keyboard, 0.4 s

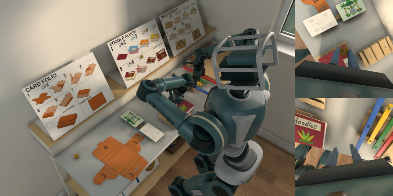R 299 1019 1195, -1 100 0, 20 0 98, 38. L 118 1053 1030, -45 89 -5, -13 -1 99, 24. Base. Camera 1156, 0 69 72, 100 -1 0

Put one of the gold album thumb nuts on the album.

L> d4 f5 w2 q1 x24
